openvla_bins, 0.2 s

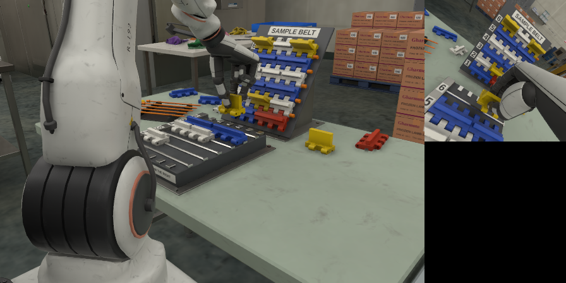R 55 -118 1026, 6 92 39, 72 -31 62, 6, tips 21 51 176, 34 77 178, 8 79 178, -15 60 80, -31 59 72. Base. Camera 402, -3 -93 -37

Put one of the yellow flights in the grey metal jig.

100 126 150 129 128 129 0 128 128 128 128 128 128 128 128 128 128 128 128 128 128 128 128 128 128
